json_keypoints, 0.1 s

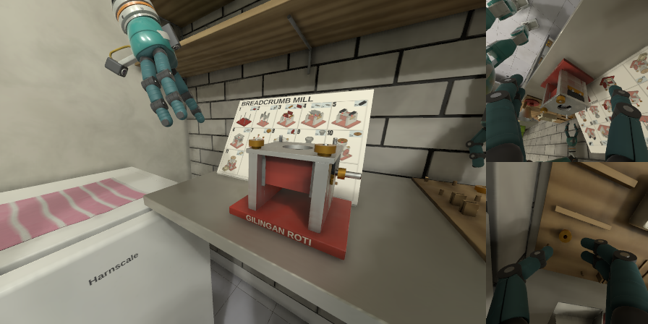R 345 -733 84, -1 3 -100, -84 54 2, 42, tips 0 -30 145, 12 29 146, -12 29 146. L 515 -44 196, -14 -40 -91, 94 -34 0, 126, tips 0 75 146, 12 -74 146, -12 -74 147. Base. Head -20 14. Camera 196 -32 185, 91 -33 -24, -34 -94 0
{"right": {"points": [346.3, -736.0, 203.6, 371.4, -749.8, 83.0, 319.5, -716.2, 84.2], "thumb": [0.0, -29.8, 145.1], "index": [11.5, 28.8, 146.3], "middle": [-11.5, 29.5, 146.4]}, "left": {"points": [531.8, 4.0, 305.2, 583.6, -68.0, 196.2, 446.0, -19.0, 196.3], "thumb": [0.0, 75.2, 145.9], "index": [11.5, -73.9, 146.2], "middle": [-11.5, -74.4, 146.5]}, "base": [0.0, 0.0, 0.000], "head": [-0.349, 0.245]}

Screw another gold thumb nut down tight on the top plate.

{"right": {"points": [349.3, -739.3, 175.5, 373.2, -753.8, 54.8, 321.0, -720.0, 56.4], "index": [11.5, 29.1, 146.1], "middle": [-11.5, 29.4, 146.4]}, "left": {"points": [532.2, 3.9, 305.2, 584.1, -68.1, 196.3, 446.4, -19.1, 196.4], "thumb": [0.0, 75.2, 145.7], "index": [11.5, -74.0, 146.1], "middle": [-11.5, -74.5, 146.1]}, "base": [0.1, 0.0, 0.000]}
